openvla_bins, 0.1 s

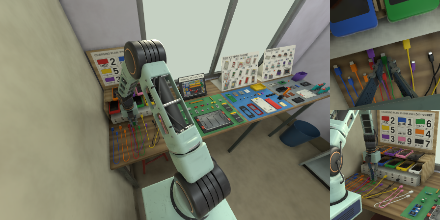R -221 92 849, -2 62 78, 94 -25 23, 15. Base. Camera 709, 0 -68 -74

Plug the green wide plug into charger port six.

128 122 121 128 128 128 13 128 128 128
